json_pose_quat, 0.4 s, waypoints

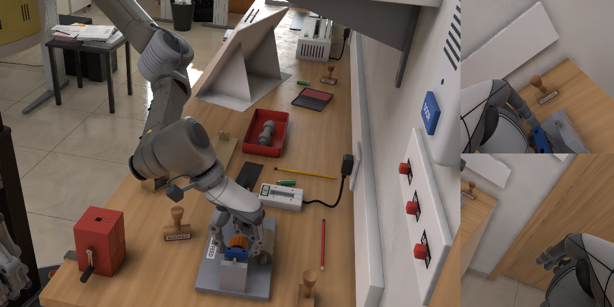R 525 -424 230, 0 0 -100, 100 0 0, 104, tips 9 -10 133, 25 112 135, 7 113 135, -11 113 131. L 735 -76 79, 0 -1 -100, -95 -31 0, 24, tips 14 -23 134, 16 -77 135, 7 -49 68, -11 -47 60. Base. Camera 988 -705 690, -35 79 -51, 90 44 6
{"right": {"position": [0.525, -0.424, 0.230], "rotation": [0.001, -0.707, -0.707, 0.000], "gripper": 0.104, "thumb": [0.009, -0.010, 0.133], "index": [0.025, 0.112, 0.135], "middle": [0.007, 0.113, 0.135], "ring": [-0.011, 0.113, 0.131]}, "left": {"position": [0.735, -0.076, 0.079], "rotation": [0.002, 0.810, -0.586, 0.003], "gripper": 0.024, "thumb": [0.014, -0.023, 0.134], "index": [0.016, -0.077, 0.135], "middle": [0.007, -0.049, 0.068], "ring": [-0.011, -0.047, 0.060]}, "base": [0.000, 0.000, 0.000]}

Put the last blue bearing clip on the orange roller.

{"left": {"position": [0.735, -0.076, 0.072], "rotation": [0.002, 0.811, -0.585, 0.004], "gripper": 0.009, "thumb": [0.014, -0.044, 0.129], "index": [0.019, -0.057, 0.130]}}
